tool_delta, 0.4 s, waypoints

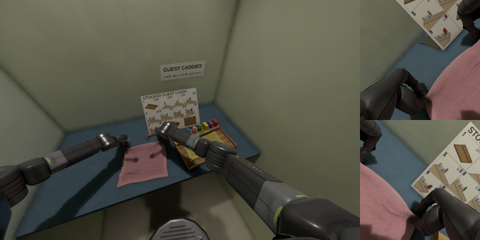R -131 659 513, 0 100 0, -44 0 90, 3, tips 16 27 124, 24 46 124, 7 44 124, -10 40 60, -21 40 54. L -347 661 454, 0 100 0, 7 0 -100, 0, tips 16 -28 123, 22 -43 123, 6 -42 123, -10 -41 58, -21 -40 53. Base. Head -6 43. Camera 688, 0 68 73, 100 0 0

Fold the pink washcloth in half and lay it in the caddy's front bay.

R505485403488498500497t501521494i497492496m498493496r500501497l500501497 L504514402512498501500t502480494i498506497m498505497r500499498l500499499 B500500500
